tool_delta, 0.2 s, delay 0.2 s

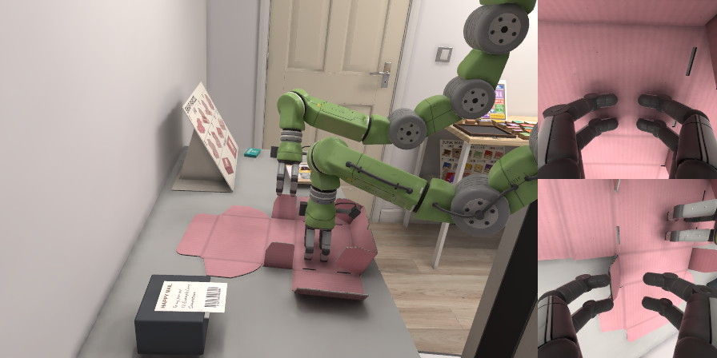R 74 474 973, -4 92 -40, -8 -40 -91, 39, tips 18 -28 129, 18 27 130, -18 27 130, -18 -27 128. L 143 542 806, -1 100 0, -8 0 -100, 24, tips 18 20 130, 18 -20 130, -18 -20 131, -18 20 131. Base. Camera 543, 2 40 92, 100 -6 0

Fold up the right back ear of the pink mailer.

R501530520514501500502t500500502i500501500m500502500r500498502 L504502515500501500515t500504505i500488506m500495503r500503502 B500500500
